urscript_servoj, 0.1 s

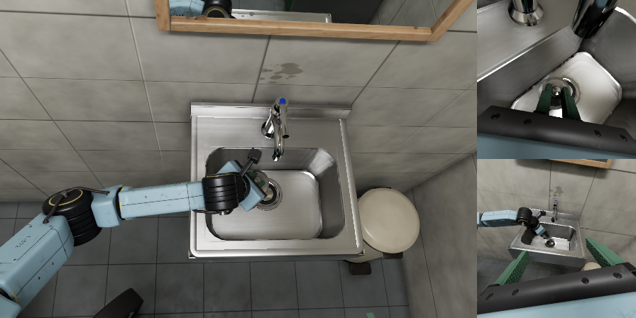R joints 29 48 -15 142 -117 65 -6, 407 -137 1090, 62 68 -39, 78 -54 32, 110. L joints 41 23 -46 89 -158 71 36, 595 149 824, 61 -7 -79, -12 -99 0, 19. Torso joints 262. Camera 277 41 1751, 33 18 -93, 68 -73 10
servoj([0.5061, 0.8416, -0.2569, 2.4726, -2.0384, 1.1318, -0.0984]) # right
rq_move(0) # right
servoj([0.7098, 0.4032, -0.8014, 1.5450, -2.7579, 1.2462, 0.6323]) # left
rq_move(211) # left
set_torso([0.262])

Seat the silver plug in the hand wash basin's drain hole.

servoj([0.5050, 0.8421, -0.2560, 2.4721, -2.0374, 1.1309, -0.0994]) # right
servoj([0.7114, 0.3874, -0.8080, 1.5255, -2.7686, 1.2374, 0.6358]) # left
rq_move(255) # left
